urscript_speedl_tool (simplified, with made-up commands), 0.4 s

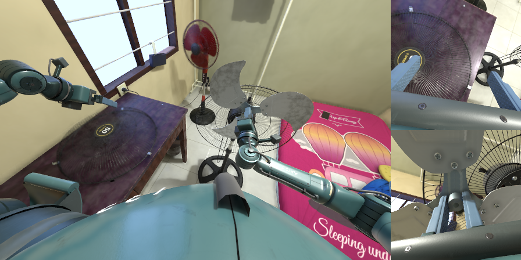R 219 361 408, 28 -2 96, 49 87 -12, 23. L -367 313 414, 14 79 59, 98 -4 -19, 110. Base. Head 11 49. Camera 1393, 0 75 66, 100 0 0

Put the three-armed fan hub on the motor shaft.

right: speedl(in_tool([-0.001, 0.001, 0.029, 0.00, 0.00, 0.00]), a=5)
right: rq_move(225)
left: speedl(in_tool([0.000, 0.000, 0.000, 0.00, 0.00, 0.00]), a=5)
left: rq_move(1)
set_base([0.000, 0.000, 0.000])
set_head([0.00, 0.00])
